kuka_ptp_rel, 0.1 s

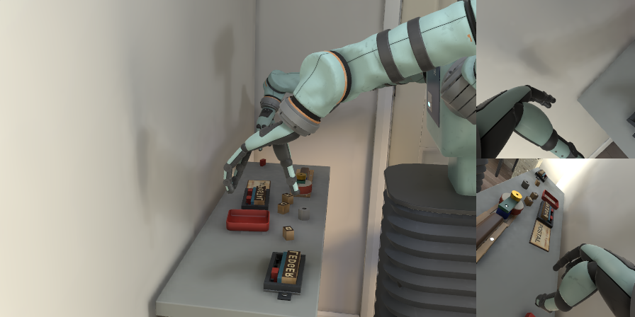R joints 45 66 -39 75 130 -79 -42, 519 -358 82, 0 -2 -100, 35 94 -2, 30, tips 13 10 104, 13 69 105, 6 36 62. L joints 44 123 -53 122 104 -37 36, 401 449 233, 0 0 -100, -100 0 0, 81, tips 13 10 103, 18 -89 104, 3 -90 105. Torso joints 269. Base. Camera 283 1227 513, 19 -94 -28, -98 -20 0

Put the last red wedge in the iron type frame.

R: PTP_REL {A1 0.39, A2 -1.24, A3 0.40, A4 -4.49, A5 0.97, A6 -1.40, A7 -2.44}
R: GRIP(29.7)
L: PTP_REL {A1 0.00, A2 0.01, A3 -0.03, A4 -0.01, A5 0.02, A6 0.03, A7 -0.05}
